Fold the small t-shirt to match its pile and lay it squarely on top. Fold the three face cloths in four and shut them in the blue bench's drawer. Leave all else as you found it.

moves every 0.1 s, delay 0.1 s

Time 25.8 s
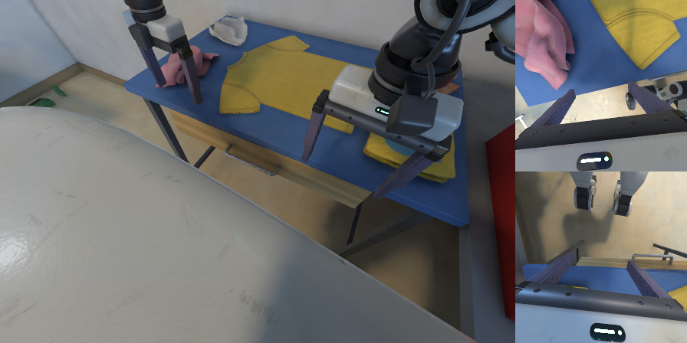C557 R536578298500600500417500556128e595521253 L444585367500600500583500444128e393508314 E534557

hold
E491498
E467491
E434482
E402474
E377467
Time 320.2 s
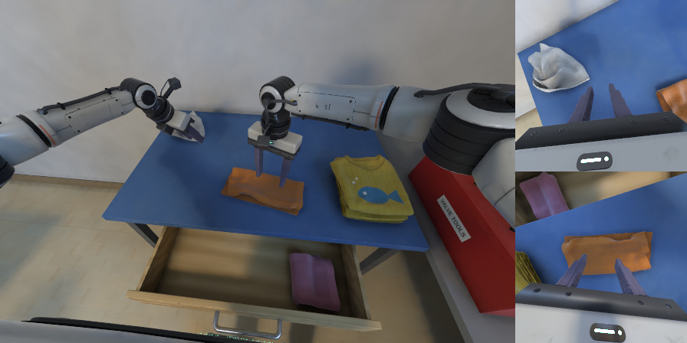C548 R507618346499600498412500548067e561536297 L441617394522586546591500458038e394550295 E506549

R492502504501490500500 L491506521505486499500
R493502504501491500500 L491507522506486499500
R493502504501491500500 L491507522506486499500
R493502504501492500503 L492506520505487499500
R496501503501495500500 L495504512503492500500
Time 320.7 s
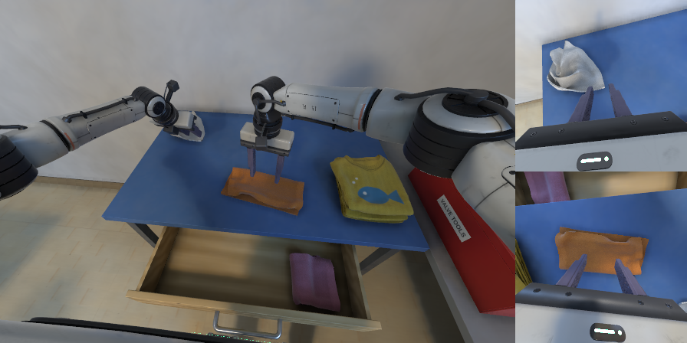C548 R503619348500600499405500532068e556537297 L435620406510580559599500483038e400553298 E506549

R498500501
L499500501
R500500500
L500500500
hold
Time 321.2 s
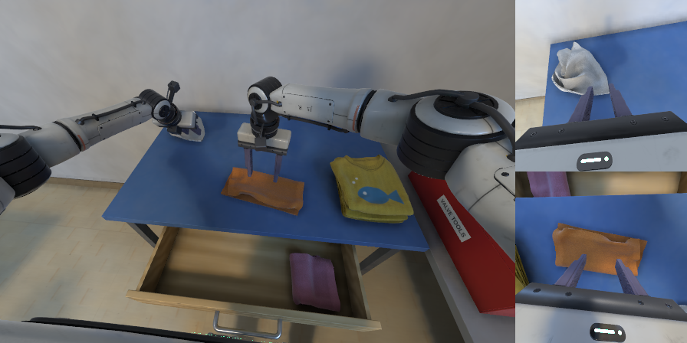C548 R502620349500600500404500527071e554538297 L434621409506579561599500490038e403554299 E506549

hold
R502510499 L499506504501500500500
R504519499500499500500 L499512507
R504523499 L499515508501500500500
R504522499500499500500 L499513508
R503517500 L499513505
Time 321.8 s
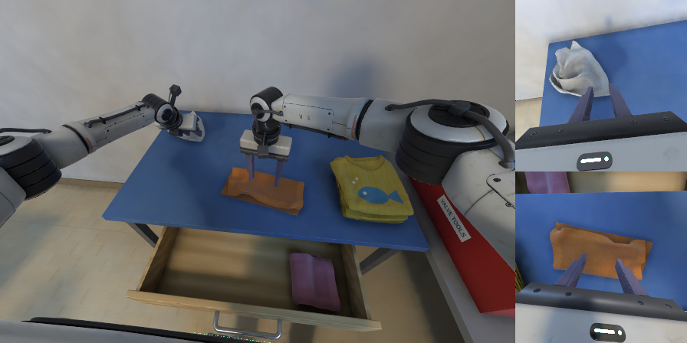C548 R503626348500600500404500526071e555541297 L434625411506578562599500490038e406556300 E506549

R501513500 L500512504
R499511500 L500512503
R499511499 L500512502
R501507500500500500497 L500508501
L501502501501500500497
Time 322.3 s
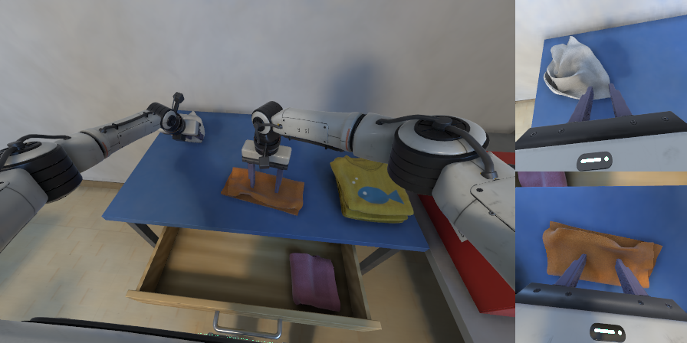C548 R503633348500600500403500526071e554545296 L433632413506578562599500490038e411560301 E506549

L500502500
R500503500500500499509
hold
hold
hold
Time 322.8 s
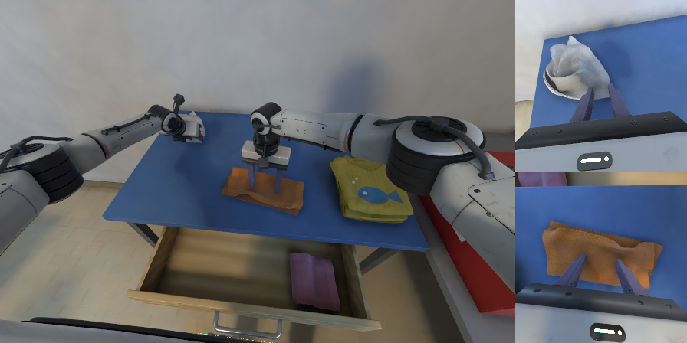C548 R503634349500600500403500526071e553546297 L434632414506577563599501490035e411560301 E506549

R501503500499500500490
hold
R501503500500500500500
hold
R500503500500500500510
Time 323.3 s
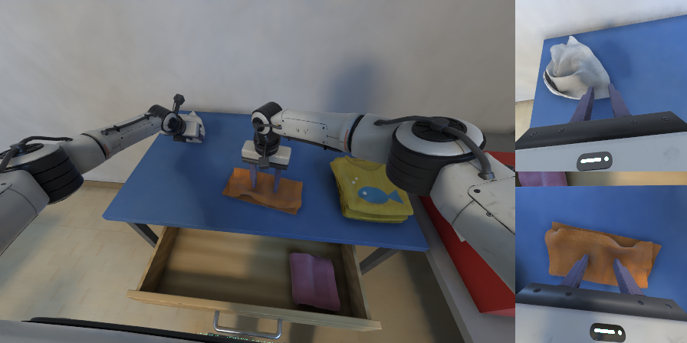C548 R503633349500600500403500526060e553546297 L434632414506577563599501490035e411560301 E506549

hold
hold
hold
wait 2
R501503499500500500492 L500502497498500500500
R501503499500500500490 L500502493496500500500
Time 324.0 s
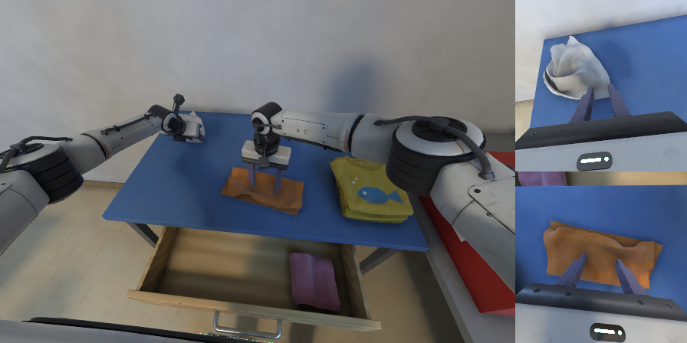C548 R503633349500600500403500526070e553546297 L434632413506577563599501490035e411560301 E506549

R501503500499500500490 L500502490496500500500
L501502488495500500500e493494499
R500503499500500500490 L500502487495500501500
R500503499500500500490 L501502486494500501500
R500503499500500500490 L501502485494500500500
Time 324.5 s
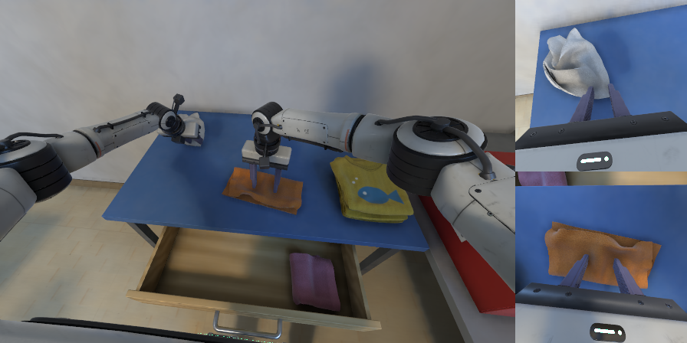C548 R503633349500600500403500526059e554546297 L434633408505582557599501490035e408558300 E506549

R500503500500500500490 L501502484494500500500
R500503500500500500490 L501502483493500501500
R500503500499500500490 L501502483493500501500
R500503500499500500490 L500502483493500500500
R500503499500500500490 L500502483493500500500
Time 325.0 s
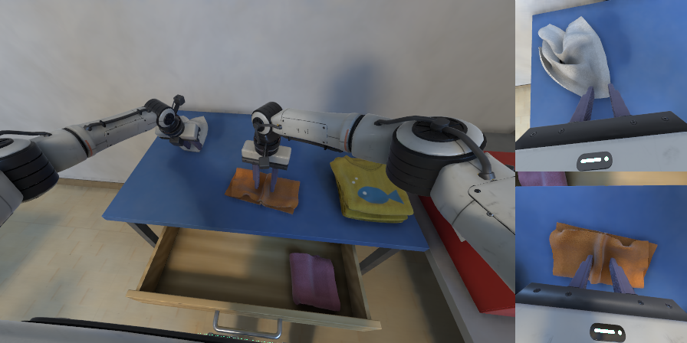C548 R503633349500600500403500526041e553546297 L434633399504588548599501490035e404556299 E506549

L501502483493500501500
R501503500500500500490 L501502483493500501500
R501503500500500500490 L501502483493500500500
R501503500500500500490 L501502484494500500500
L501502485494500501500
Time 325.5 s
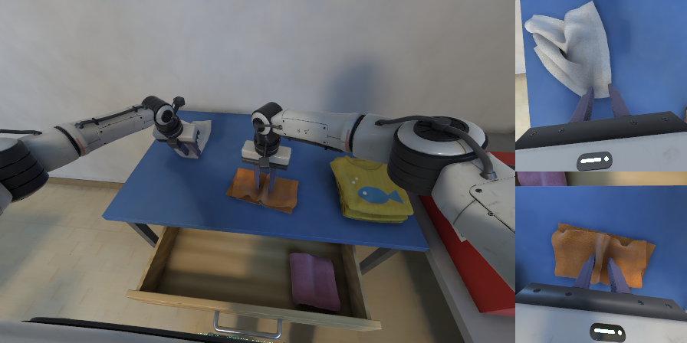C548 R503633349500600500403500525031e554546297 L435633390504593537599500490035e401555298 E506549

R501503500499500500490 L501502486494500501500e499495501
R501503500499500500490 L500502487495500500500
R500503500500500500492 L500502488495500500500
R500503500500500499492 L501502490495500500503
R500503500500500500492 L502502492496500500500
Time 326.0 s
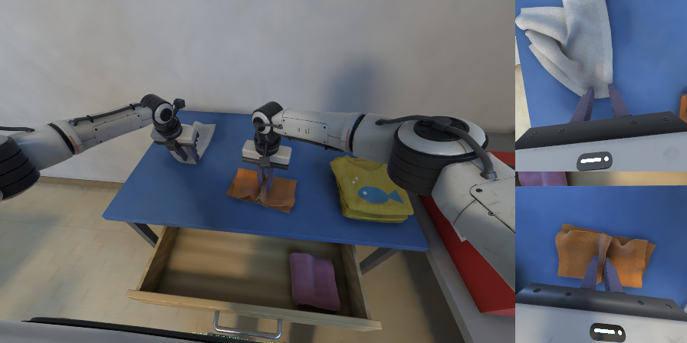C548 R504633349500600500403500525015e554546297 L435633382503596528599500490035e400553298 E506549

R500503500500500500500
R500503500500500500495 L500501499
R500504500500500500495 L500502500500500500497
R501503500500500500495
R501503500499500500495
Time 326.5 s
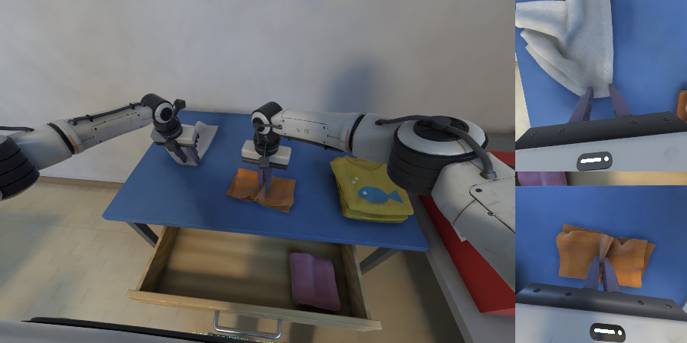C548 R503633349500600500403500525009e554545297 L435633381503596526599500490037e399553298 E506549

R501504500499500500495 L500502501499500500496
R501504500500500499495
L500501501500500500503
hold
hold
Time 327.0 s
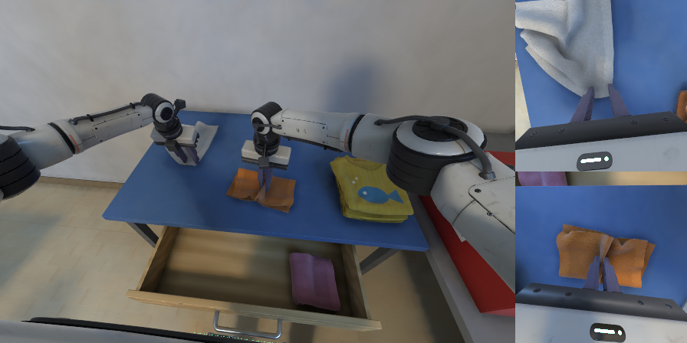C548 R503633349500600500403500525009e553546297 L435633381502597526599500490034e400553298 E506549

hold
hold
hold
hold
R501493500 L499502501500500500495
R501484500 L498502501500500500490
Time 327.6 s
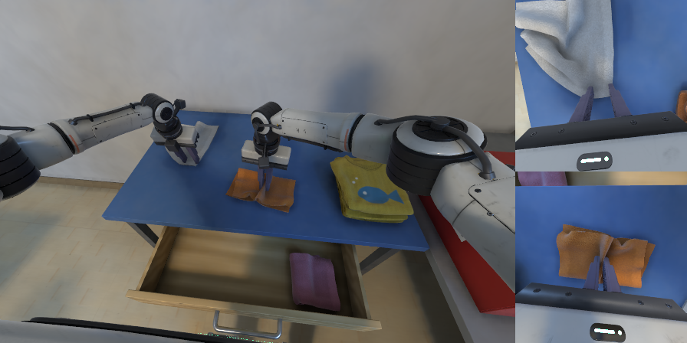C548 R503633349500600500403500525009e553545297 L435633381502597526599500490036e400553298 E506549

R500478500 L497502501
R500476500 L497502500500500500492
R500476500 L497502500
R500476500 L497502500500500500496
R500477498 L496502500
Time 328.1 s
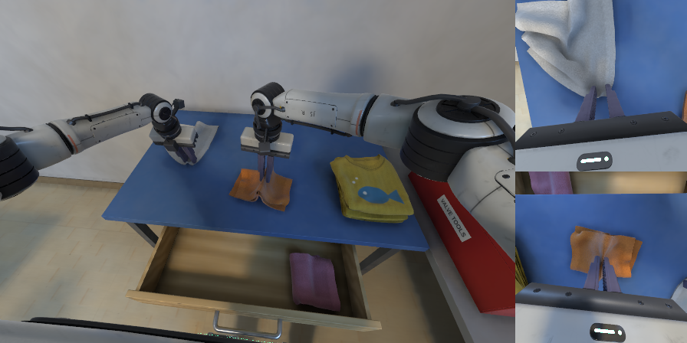C548 R503621348500600500403500525008e556539297 L434633381503597526599500490018e399553298 E506549

R500478497e504485500 L496502500500500500495
R500479493500499501500e511485499 L496502500
R499479490500498503500e515484499 L497502500500500500493
R499480487500498503500 L497502500500500500493
R499482485500498503500 L497502500
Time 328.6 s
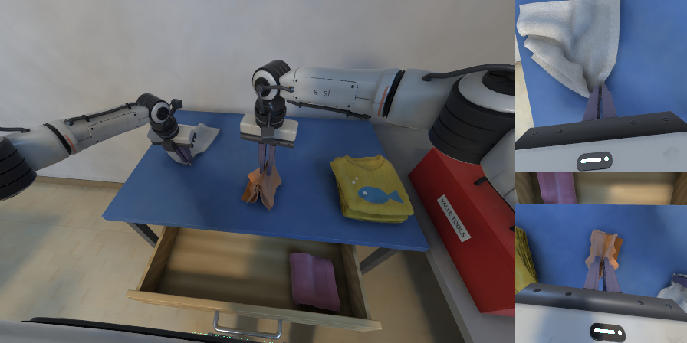C548 R503609345498600501403498524008e561531297 L433633381503596526599500489005e399553297 E506549

R499484483500498503500 L496502500
R499485481500497503500 L496502500
R497489478500497504500
R496493477500498504500
R497497485500498503500
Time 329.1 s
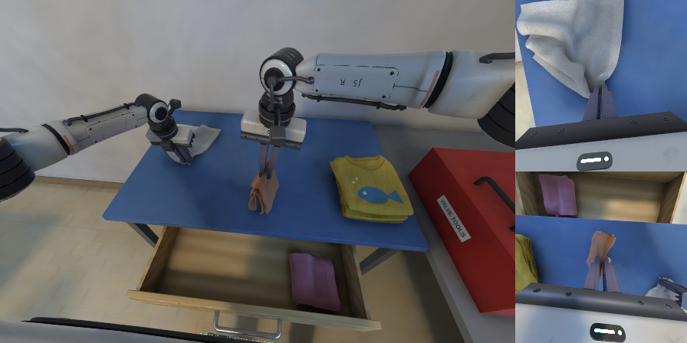C548 R502601334492600502402491520008e571525295 L432633381503596526599500489005e398553297 E506549

hold
hold
L499502500
hold
hold
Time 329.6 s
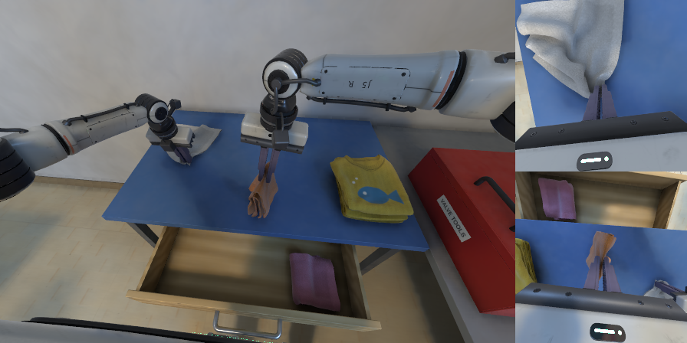C548 R502601332490599502402490519008e574525294 L432633381503596526599500489005e398553297 E506549

hold
R499501501
hold
hold
hold
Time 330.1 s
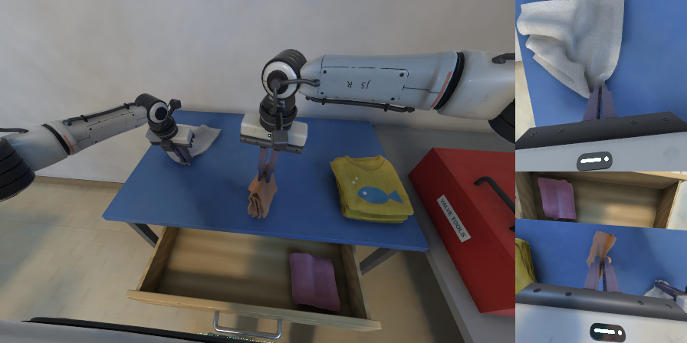C548 R502601332490599501402490519008e573525294 L432634381503596526599500489005e398553297 E506549

hold
hold
hold
hold
hold
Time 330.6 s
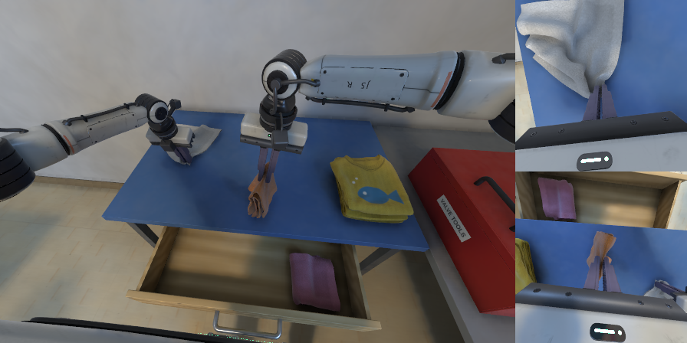C548 R502601332490599502402490519008e573525294 L432633381503596526599500489005e398553297 E506549

hold
hold
hold
hold
R497500488500499503500 L507499497499496500500
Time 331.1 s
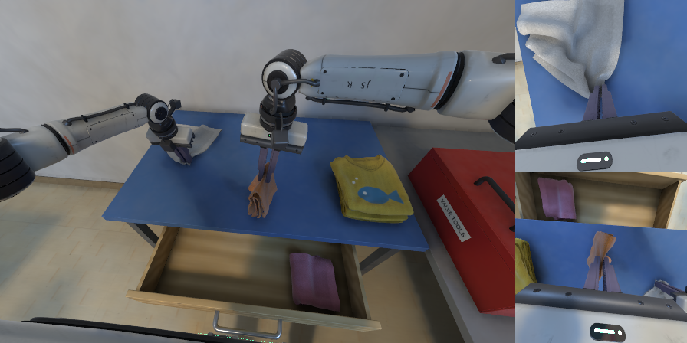C548 R502601332490599502402490519008e574525294 L432633381503596526599500489005e398553297 E506549

R495499475501498505500 L515497493499492500500
R494499469501497506500 L522494490499490500500
R493499469500497506500 L525493488498490500500
R493500469500497505500 L527495487498491500500
R493500469501497505500 L527498485499491500500
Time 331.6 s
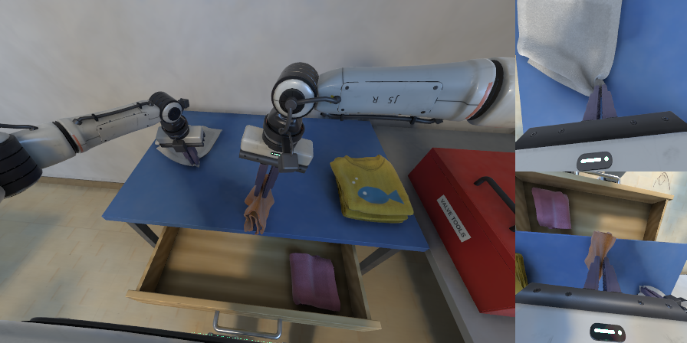C548 R499601318481598503403481515008e581525292 L441631376499597524600500504005e401552298 E506549

R492501470501497506500 L526499482499493500500e507496505
R491502472500497506500 L526500479498496500500e505497503
R489505476500497507500 L520500475498501500500
R486507480500498508500 L513501470498506499500
R483509483500499508500 L503500469498511499500
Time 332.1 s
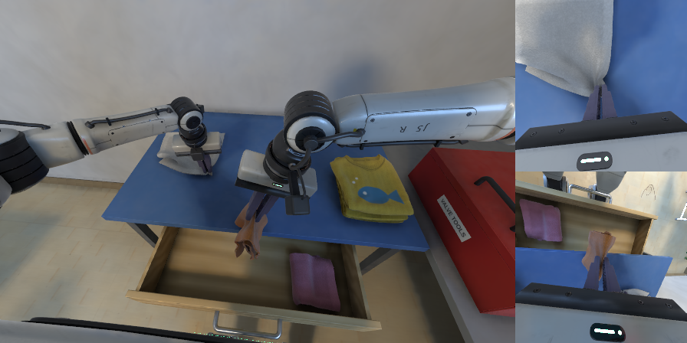C548 R494602304470595503405470510008e587526290 L454631365497598522599501510005e403552300 E506549

R482510486501500508500e499509501 L496500469498515500500
R482510488501500508500e499508501 L488501471498517500500
R482510489501500508500 L484501474498518500500
R483510490501500508500 L481500477498519500500
R483510491501500508500 L479500478498519500500
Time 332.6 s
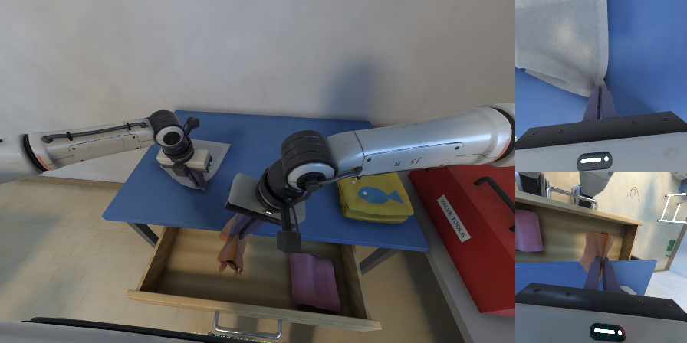C548 R484608297457590504410457509008e587532291 L449631349503598519598500481005e390551292 E506549

R483510492500500508500 L477501480498518500500
R483511492500500507500 L475501482499518501500
R483513495501500506500 L474501485499519501500
R482514498501500505500 L473500487498519501500
R482514500501500505500 L472500489498519501500
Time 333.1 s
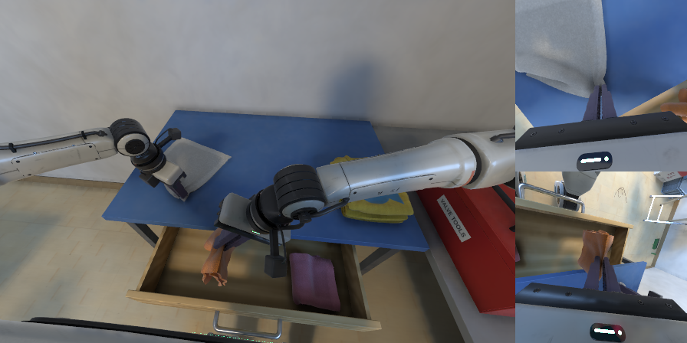C548 R475614293447584505416446509008e585541292 L436631340509599515585500448005e378549280 E506549

R482515501501500504500 L472500492499519501500
R481516501500500504500 L471500495499518501500
R481516502500500504500 L471500497499518501500
R481516503501500504500 L471500499499519501500e493493490
R480516502501500504500 L471500502499519501500
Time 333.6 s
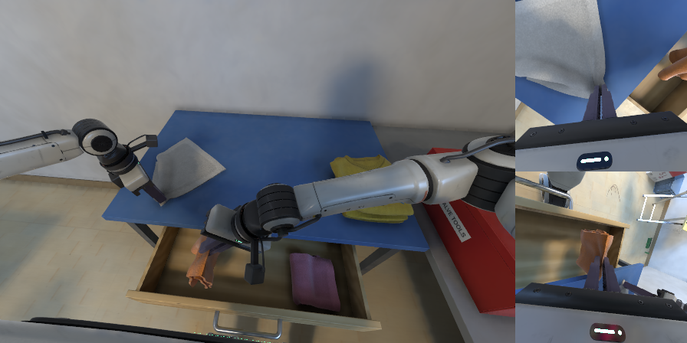C548 R464624294440580505420440508008e577552293 L419631336512599509560500420005e370545270 E506549

R479517502501500505500 L471500504499519501500
R479518502501501505500 L471501505499519502500
R479518502501501505500 L472500506500518502500
R480517503500500505500 L473500507500518502500
R487511502 L473500508500517502500
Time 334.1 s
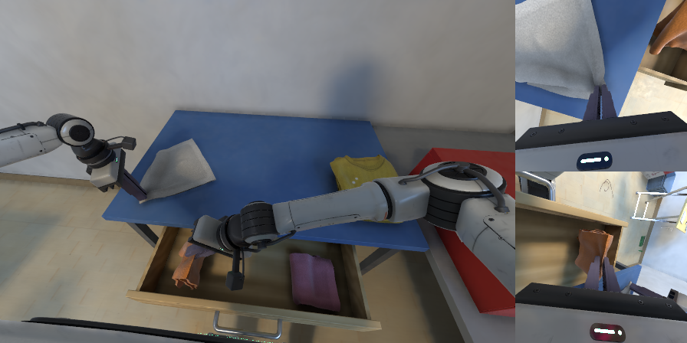C548 R453632294435575506425434508008e571561292 L405631339511599504532500405005e369544269 E506549

L477501507500515501500
L486500504500509501500
hold
L500500501
hold
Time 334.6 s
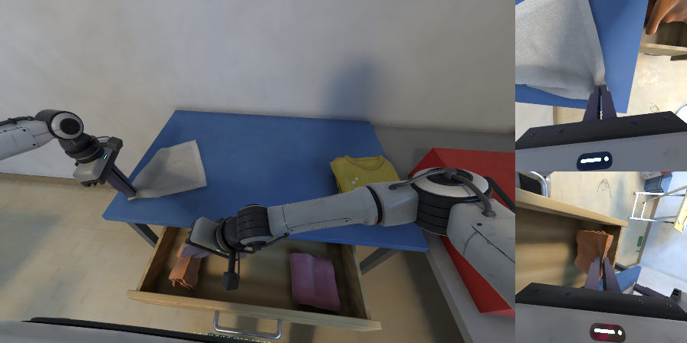C548 R451634295433574506426433508008e568564291 L397631341510599502515500401005e370545270 E506549

hold
hold
R500499500
hold
hold
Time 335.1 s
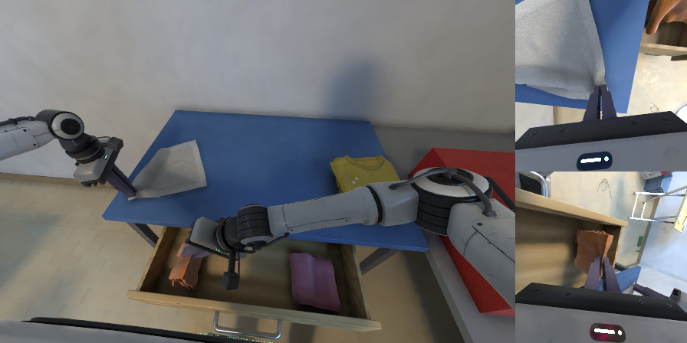C548 R451634295433574506426433508008e568564291 L397631341510599502515500401005e370545270 E506549

R500500499
hold
hold
hold
hold
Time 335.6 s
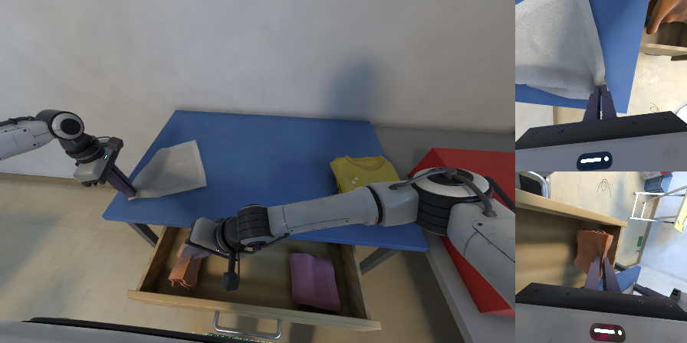C548 R451634295433574506426433508008e568564291 L397631341510599502515500401005e370545270 E506549

R491500501501500501500
R483500502
R480500502500500501500e482500502
R482500502500500502500
R484501502
